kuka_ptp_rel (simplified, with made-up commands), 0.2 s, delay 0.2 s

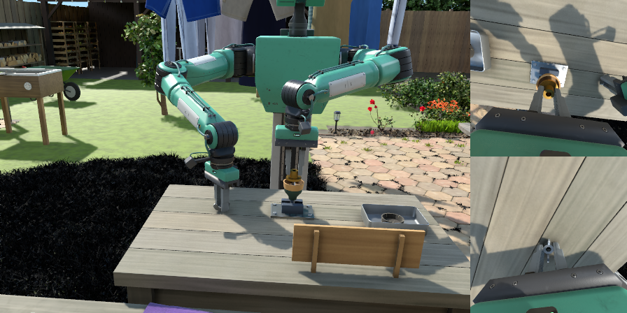R joints 86 28 -105 69 93 -72 -90, 719 -203 16, 0 1 -100, -75 -66 -1, 20. L joints 96 7 -105 62 102 -81 53, 706 -4 131, -1 0 -100, 0 -100 0, 21. Torso joints 645. Camera 1743 -40 508, -94 -12 -31, -13 99 1

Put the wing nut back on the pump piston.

R: GRIP(0.4)
L: PTP_REL {A1 -0.33, A2 -0.02, A3 -0.05, A4 -0.14, A5 -0.22, A6 0.21, A7 -0.08}
L: GRIP(0.0)
